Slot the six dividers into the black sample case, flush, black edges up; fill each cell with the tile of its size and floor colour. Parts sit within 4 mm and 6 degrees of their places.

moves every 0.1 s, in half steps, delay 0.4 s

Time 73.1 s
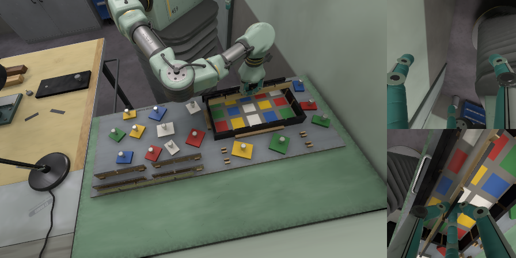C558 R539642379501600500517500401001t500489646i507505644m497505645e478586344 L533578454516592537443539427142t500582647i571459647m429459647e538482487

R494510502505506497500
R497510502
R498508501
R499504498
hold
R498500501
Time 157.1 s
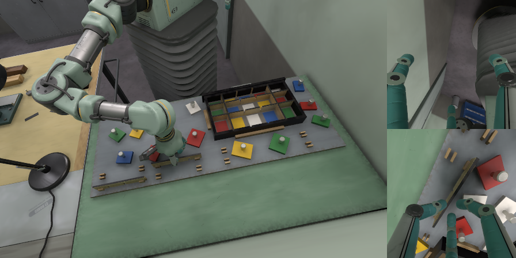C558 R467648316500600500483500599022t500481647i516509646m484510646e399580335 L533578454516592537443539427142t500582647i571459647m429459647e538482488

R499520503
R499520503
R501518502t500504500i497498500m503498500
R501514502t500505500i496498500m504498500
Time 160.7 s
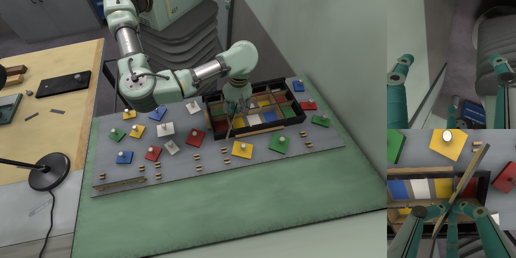C558 R526638357500600501405499532001t500489646i506505644m496505645e459579334 L533578454516592537443539427142t500582647i571459647m429459647e538482488

R578502560499454498500
R565508552499460498500
R550516541501466497500
R529514524
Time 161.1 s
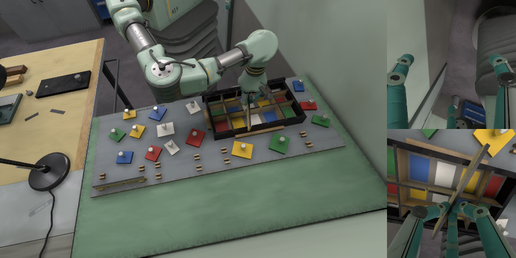C558 R540638368500600501400500505001t500489646i506505644m496505645e475578341 L533578454516592537443539427142t500582647i571459647m429459647e538482488

R512508511500490500500
hold
hold
hold
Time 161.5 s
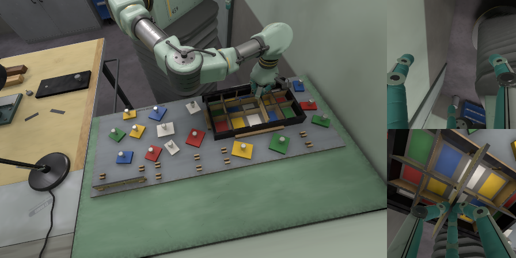C558 R550640375500600501401500484001t500489646i506505644m496505645e485578347 L534578454516592536443539427142t500582647i571459647m429459647e538482488

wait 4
R496498501
hold
hold
hold
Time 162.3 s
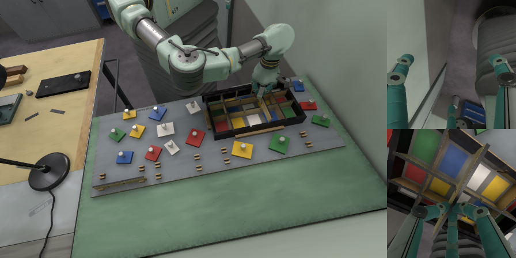C558 R550641375500600501401500483001t500489646i506505644m496505645e485578348 L533578454516592536443539427142t500582647i571459647m429459647e538482488

hold
R498500504495502496500
R497506507488504494500
R497510507485506493500
R497510507488504496500
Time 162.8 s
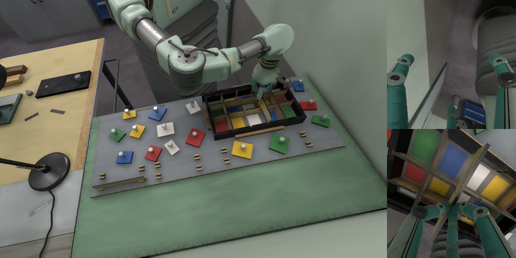C558 R550641375500600501401500483001t500489646i506505644m496505645e485578348 L533578454516592537443539427142t500582647i571459647m429459647e538482488

R498510504
R499508503
R501504502
hold
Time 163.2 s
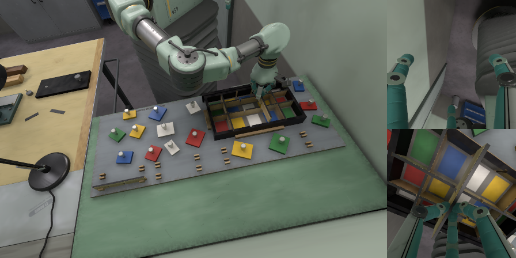C558 R550643375503600494401502486001t500489646i506505644m496505645e485578348 L533578454516592537443539427142t500582647i571459647m429459647e538482488

R497498499
R494498499
R493498500499500498500
R494500499
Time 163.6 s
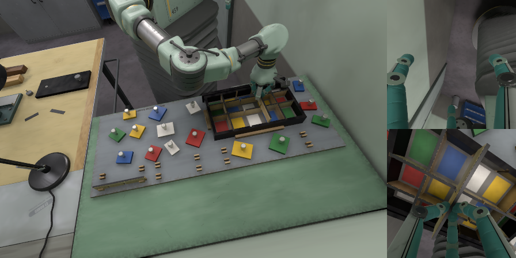C558 R550644376503600493401502486001t500489646i506505644m496505645e486579348 L533578454516592537443539427142t500582647i571459647m429459647e538482488

R497502499497500499500
R500502500497500499500
R502502503
R502500503497500499500
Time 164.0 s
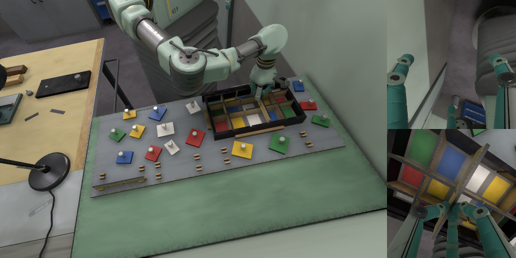C558 R550644375503600493401502486001t500489646i506505644m497505645e485579348 L533578454516592537443539427142t500582647i571459647m429459647e538482488

R502502503
R499504503
R497506502499500498500
R497508502
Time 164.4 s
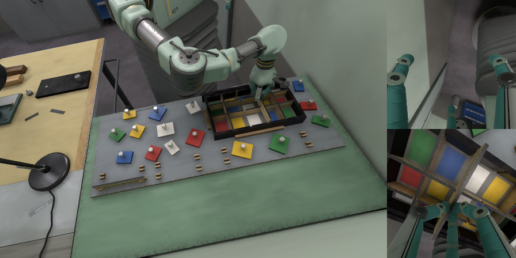C558 R550645375503600492401502486001t500489646i506505644m497505645e486579348 L533578454516592536443539427142t500582647i571459647m429459647e538482488

R497510502
R498510501
R498510501
R498510501
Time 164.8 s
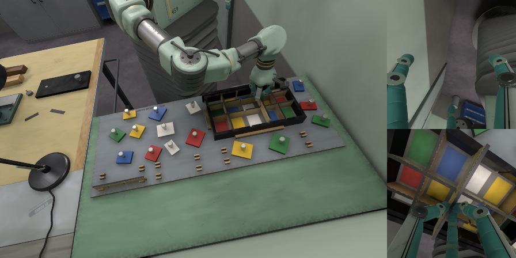C558 R550646376504600491401502486001t500489646i506505644m497505645e486580349 L533578454516592536443539427142t500582647i571459647m429459647e538482488

R497510502e501516504
R498512501e502518506
R498512501
R498512501
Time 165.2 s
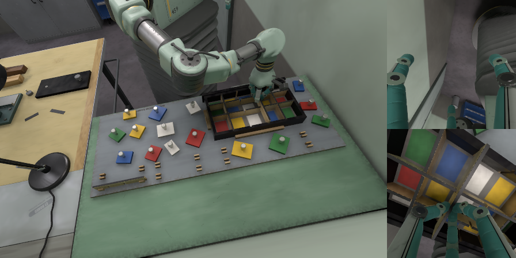C558 R550648376504599491401503486001t500489646i506505644m497505645e486582349 L533578454516592536443539427142t500582647i571459647m429459647e538482488

R498512501
R498512501
R498510501
R498506501
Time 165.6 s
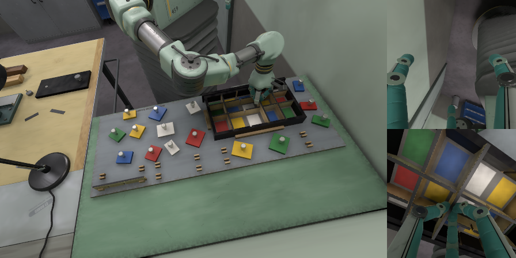C558 R550651376504599491401503486001t500489646i506505644m496505645e485584349 L533578454516592536443539427142t500582647i571459647m429459647e538482488

hold
hold
hold
R499502498t500516491i483489487m518488485
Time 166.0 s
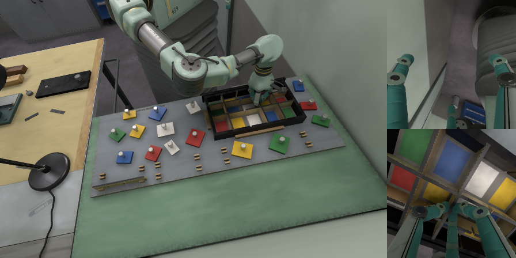C558 R550653375504600491401503486001t500489646i506505644m497505645e485585350 L533578454516592537443539427142t500582647i571459647m429459647e538482487

R498500494t500503499i497498498m503498498
Rt500499500i501500500m499501500
R498496494t500498500i502501500m498501500
R497472495499504498500t500497499i502501499m497501499
R489446495499508498500t500501499i498499499m501499499
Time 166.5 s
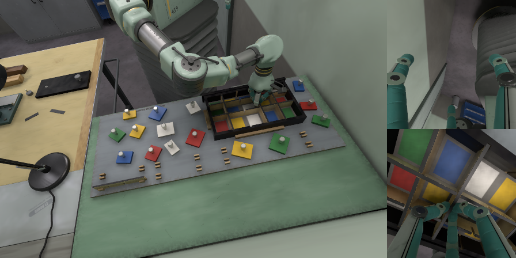C558 R550653375504600491401503486002t500488646i507505644m496505645e485585350 L533578454516592536443539427142t500582647i571459647m429459647e538482487

R461430478501518497500t500496499i504502500m493504500
R427434461502528499500t500496501i506503502m491504501
R397454442502534499500t500496501m491503501
R381476434502538499500i505502502
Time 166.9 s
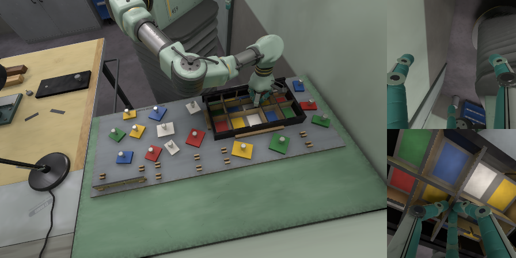C558 R550650374504599491401503487007t500485646i509506644m494506645e485583349 L534578454516592537443539427142t500582647i571459647m429459647e538482487

R376490430502538499500m497500501
R375496428502538499500e373510449
R375498428502538499500e370512459
R374498429502538499500
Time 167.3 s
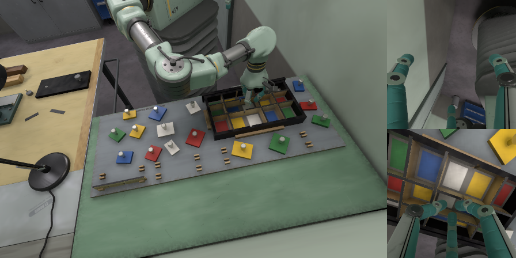C558 R536641366504599491400504505019t500482646i514509646m485509646e471579339 L533578454516592536443539427142t500582647i571459647m429459647e538482488

R376496430502538499500
R375498431503538501500
R376498430503536501500
R375498428503536501500
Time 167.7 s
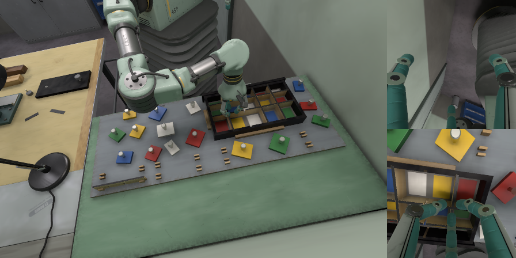C558 R515641354503600491404506527021t500481647i516509646m484509647e449580331 L533578454516592537443539427142t500582647i571459647m429459647e538482488

R376498430502538499500
R376498430502538499500
R376496430502538499500
R375496431503536501500
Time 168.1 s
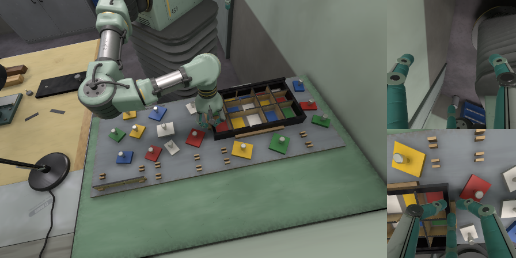C558 R494641342502600492412505547021t500481647i516509646m484509647e425579329 L533578454516592537443539427142t500582647i571459647m429459647e538482488

R376496430503538501500
R375498431503538501500
R375496428502538499500
R375496428502536499500
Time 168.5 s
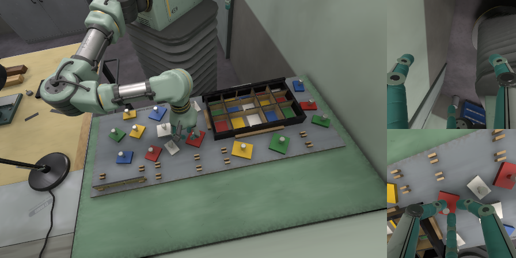C558 R473641330501600493425505565021t500481647i516509646m484509647e402576333 L533578454516592537443539427142t500582647i571459647m429459647e538482488

R376496430502536499500
R376496430504538499500
R376496430504538499500
R376498430504538499500
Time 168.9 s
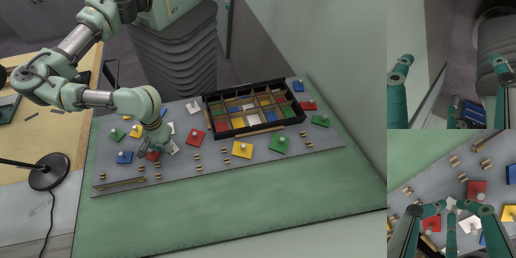C558 R452641318500600495441504580021t500481647i516509646m484509647e385571340 L533578454516592537443539427142t500582647i571459647m429459647e538482488

R377502431502536499500
R385508436503536501500
R410520450503534501500
R438528467503530501500
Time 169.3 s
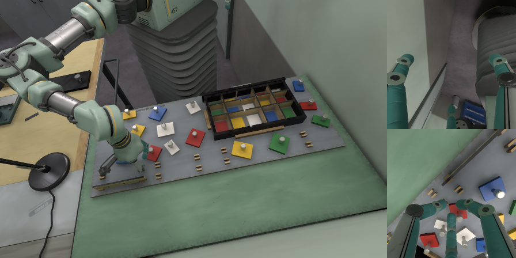C558 R431641305500600498460502591021t500481647i516509646m484509647e375566346 L533578454516592537443539427142t500582647i571459647m429459647e538482488

R467522484500520500500
R487512495
hold
hold
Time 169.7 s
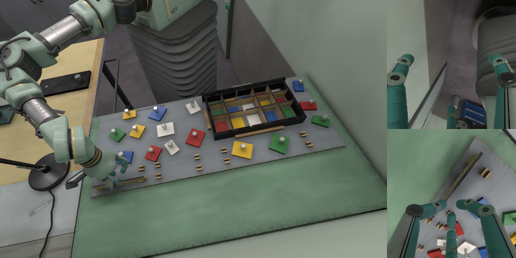C558 R414645296500600500478500598021t500481647i516509646m484509647e372564348 L533578454516592537443539427142t500582647i571459647m429459647e538482488

R499496503
hold
hold
hold
R502496503
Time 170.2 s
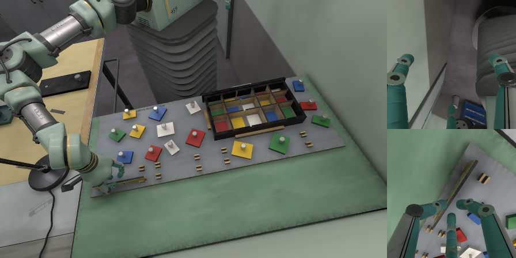C558 R413647295500600500483500599021t500481647i516509646m484509647e372564348 L533578454516592537443539427142t500582647i571459647m429459647e538482488

hold
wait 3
R493500500
R486504500
R476508500
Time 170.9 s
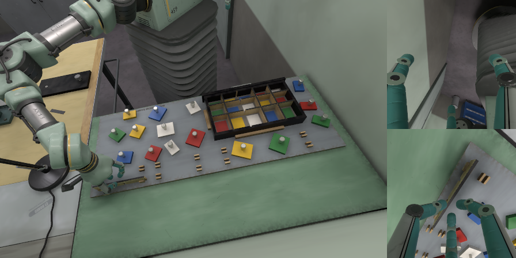C558 R413646295500600500483500599021t500481647i516509646m484509647e372564348 L533578454516592537443539427142t500582647i571459647m429459647e538482488

R473510499
R480512499
R488514501
R497518502
R499520503
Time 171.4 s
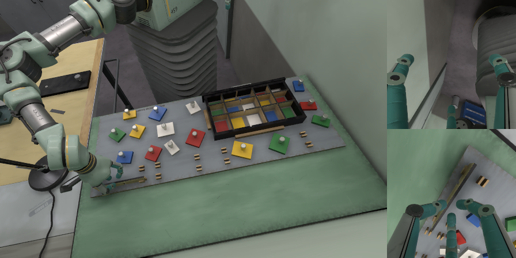C558 R410648295500600500483500599021t500481647i516509646m484509647e372564349 L533578454516592537443539427142t500582647i571459647m429459647e538482488

R501518502
R499516503t500504500i497498500m504498500
R499514503t500505500i496498500
R499510503t500505500i496498500m504497500
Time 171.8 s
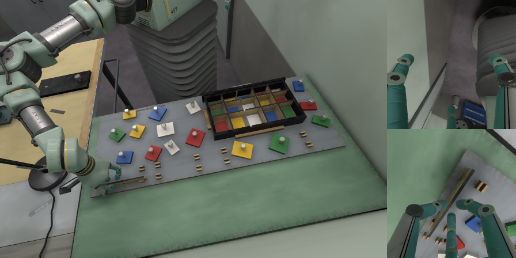C558 R409651294500600500483500599021t500481647i516509646m484509647e372565348 L533578454516592537443539427142t500582647i571459647m429459647e538482488

Rt500505500i496497500m505497500
Rt500505500i496497500
Rt500500499i496497500m501500500
Rt500499499i495497499
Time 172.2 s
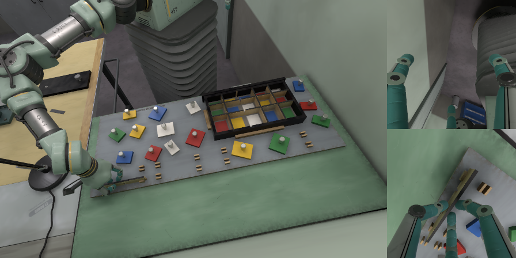C558 R409654294500600500483500599014t500486647i513508647m487508647e373565348 L533578454516592537443539427142t500582647i571459647m429459647e538482488

Ri495496499m499500499
R499494503i495496500
R499476503m501499500
R501452504t500511495i488492491m513492493
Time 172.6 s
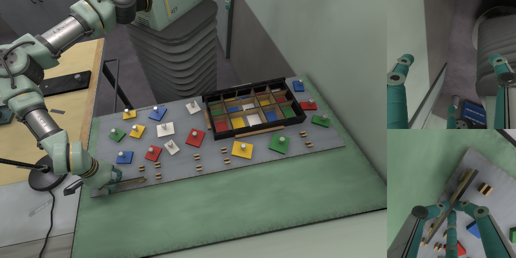C558 R409655294500600500483500599009t500486647i510506647m489507647e373566348 L533578454516592537443539427142t500582647i571459647m429459647e538482488

R505420507500502500500t500520488i477486479m525485482
R516402513500504500500t500527483i471482470m530482474
R550416534502516499500i472482472
R582446555502528499500i472482473m527484476
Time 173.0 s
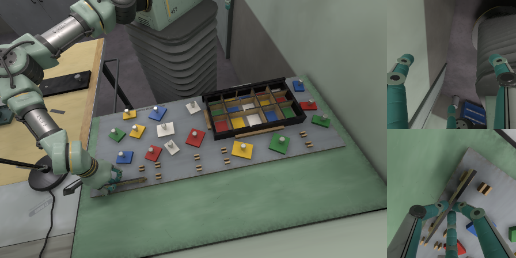C558 R409652294500600500483500599005t500486646i505504647m491505646e372565348 L533578454516592537443539427142t500582647i571459647m429459647e538482488

R606474570500536500500
R617490575501540502500
R619496578500542500500
R619496578502544499500
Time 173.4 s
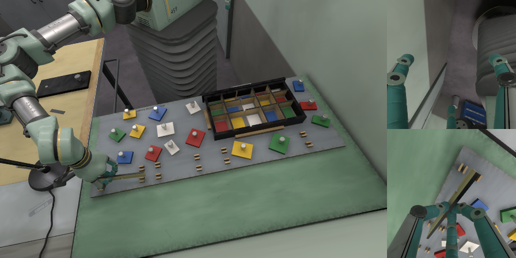C558 R415639299500600500490500600001t500488645i504504645m494504644e370562350 L533578454516592537443539427142t500582647i571459647m429459647e538482488

R619496578500544500500
R619496578500542500500e569532455
R620496580500542500500e579532456
R620496580502542499500e590530455
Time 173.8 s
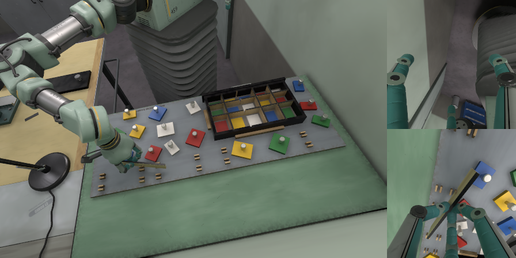C558 R435638311500600500514500599001t500488645i504504645m494504644e375566346 L533578454516592537443539427142t500582647i571459647m429459647e538482488

R620496580502544499500
R619496578502544499500
R619496578500542500500
R619496578500542500500
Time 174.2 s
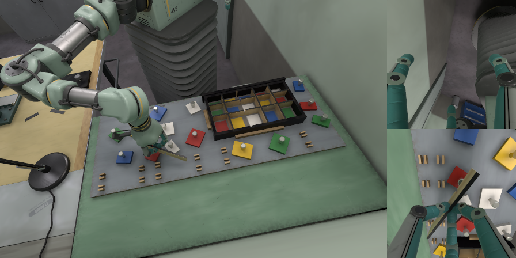C558 R456638323500600500538500593000t500488645i504504645m494504644e387571339 L533578454516592537443539427142t500582647i571459647m429459647e538482487

R620496580500542500500
R620496580502542499500
R619496581502542499500
R618496579500544500500
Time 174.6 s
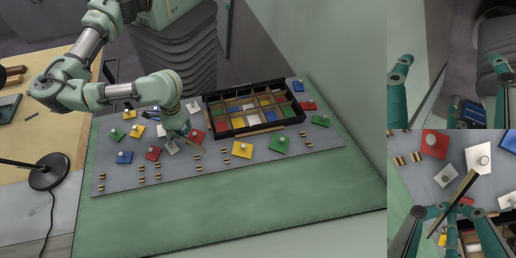C558 R476638336500600501559499581000t500488645i504504645m494504644e406577332 L533578454516592537443539427142t500582647i571459647m429459647e538482487

R619496578500544500500
R619496578500544500500
R620496580500542500500
R618498579500542500500
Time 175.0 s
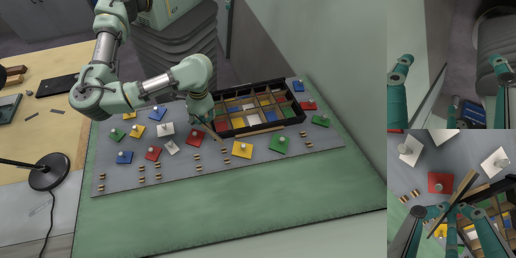C558 R496638348500600501577499564000t500488645i504504645m494504644e428584330 L533578454516592537443539427142t500582647i571459647m429459647e538482487

R617500578500542500500
R609502573500540500500
R590508560500536500500
R564516543500530500500
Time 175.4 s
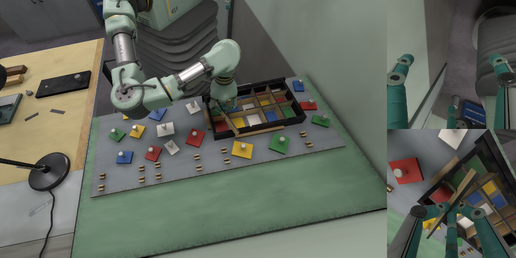C558 R517638361500600501591500542000t500488645i504504645m494504644e452588334 L533578454516592537443539427142t500582647i571459647m429459647e538482487

R535514527500520500500
hold
hold
hold
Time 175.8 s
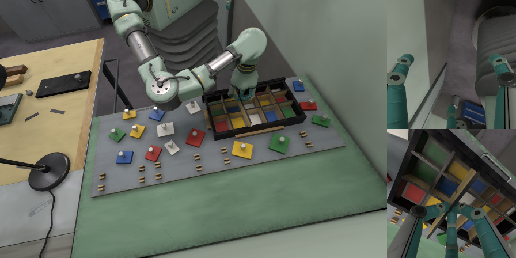C558 R533639371499600501598500522000t500488645i504504645m494504644e470591342 L533578454516592537443539427142t500582647i571459647m429459647e538482487

hold
hold
hold
R498498501
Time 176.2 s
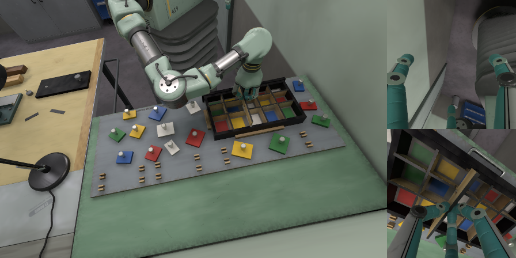C558 R535641373500600502599500517000t500488645i504504645m494504644e472592343 L533578454516592537443539427142t500582647i571459647m429459647e538482487

hold
R497498499
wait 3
R498498504497500499500
R498500504487500499500
R499504506477498499500
R499508506477498499500
R499510506
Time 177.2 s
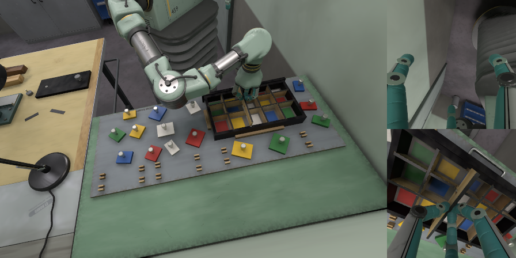C558 R535641372500600502598500517000t500488645i504504645m494504644e472593343 L533578454516592537443539427142t500582647i571459647m429459647e538482487

R499512503
R499510503500500500500
R499508503
R501504502
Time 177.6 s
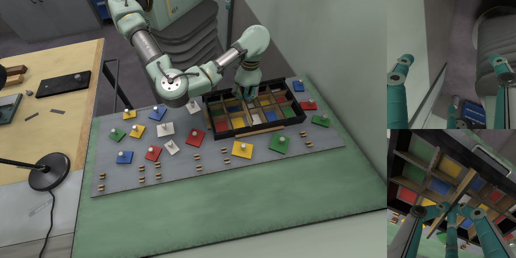C558 R535642373500600491598501518000t500488645i504504645m494504644e474591344 L533578454516592537443539427142t500582647i571459647m429459647e538482487

R499500503
R498498501
R496498501
R494498499
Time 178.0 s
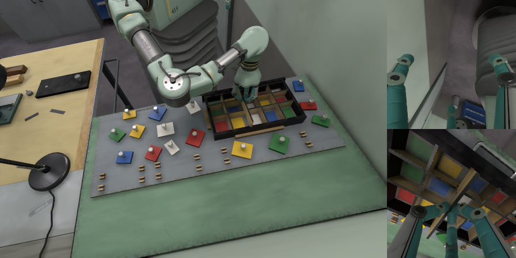C558 R535644373500600490598502518000t500488645i504504645m494504644e474592344 L533578454516592537443539427142t500582647i571459647m429459647e538482487

R494500499497500499500
R497502499
R498502501497500499500
R501502502497500499500
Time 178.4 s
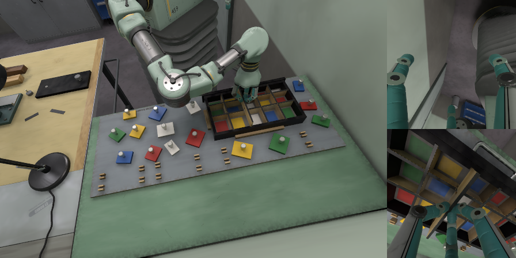C558 R535644373500600490598502518000t500488645i504504645m494504644e474593344 L533578454516592537443539427142t500582647i571459647m429459647e538482487

R503502501
R504502502
R501504502
R498506501497500499500
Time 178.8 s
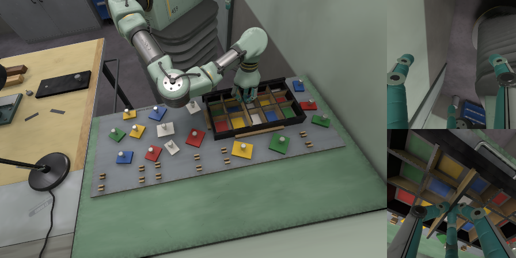C558 R535645372500599489598502518000t500488645i504504645m494504644e474593344 L533578454516592536443539427142t500582647i571459647m429459647e538482487

R497510502
R498510501
R498510501
R498510501
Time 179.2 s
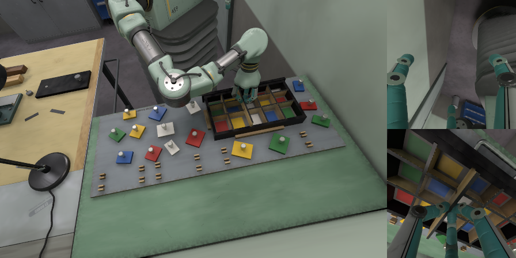C558 R535646373500599488598502518000t500488645i504504645m494504644e474593345 L533578454516592536443539427142t500582647i571459647m429459647e538482487

R499512498
R499512498
R499512498
R498512501
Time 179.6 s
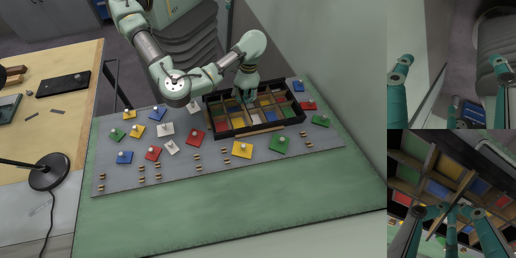C558 R535648373500599487598502518000t500488645i504504645m494504644e474594345 L533578454516592536443539427142t500582647i571459647m429459647e538482487

R498512501
R498512501
R498512501
R498512501
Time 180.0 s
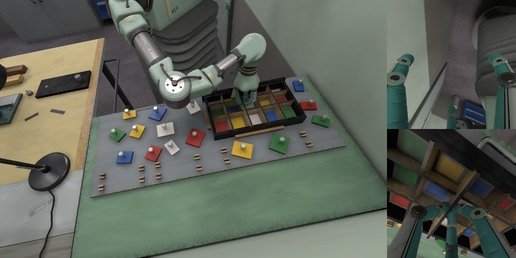C558 R535650373500599488598502518000t500488645i504504645m494504644e474596346 L533578454516592537443539427142t500582647i571459647m429459647e538482487

hold
R498504501
hold
hold
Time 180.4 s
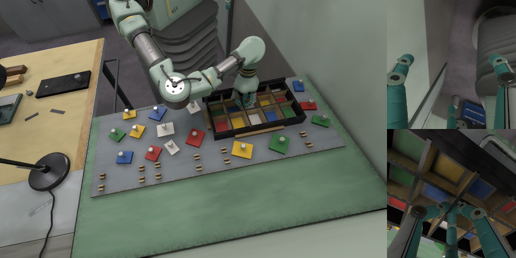C558 R535653373500599487598502518000t500488645i504504645m494504644e473598346 L533578454516592536443539427142t500582647i571459647m429459647e538482487

hold
R499502498t500520488i477485480m522486482
R499502496t500508496i490494493m509494494
Rt500499500i501500500m499500500
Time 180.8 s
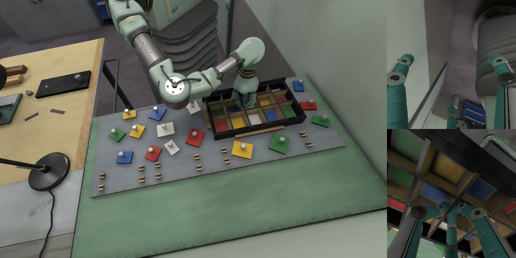C558 R535653373501599488598502518000t500488645i504504645m494504644e473598346 L533578454516592536443539427142t500582647i571459647m429459647e538482487

R499498496t500498500i502501500m498501500
R498474497502498499500t500497500i502501500m498501500
R491446494503498501500t500501499i499500499m501500499
R464428479506496501500t500497500i503501500m498501500
R431430460506494501500t500492500i513507500m491505501
R402452442506492501500t500492501i513506501m490505502
